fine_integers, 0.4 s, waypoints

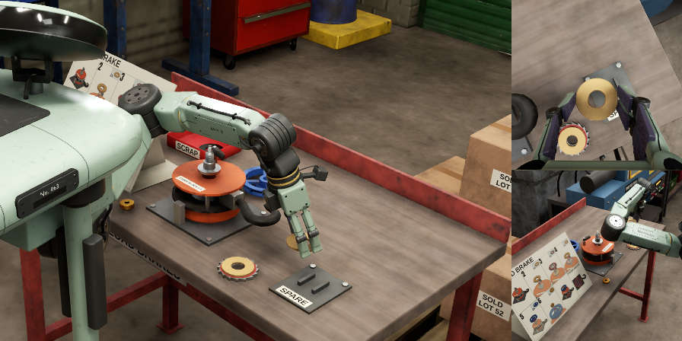R 560 -302 100, 25 -20 -95, -61 -79 1, 67. Base. Camera -752 -965 1009, 76 45 -46, 53 -84 5
56049,-30196,9999,28323,-9632,4656,6659,0,0,0

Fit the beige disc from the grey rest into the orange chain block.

60853,-16063,18026,30228,-4583,4722,5773,1,2,0
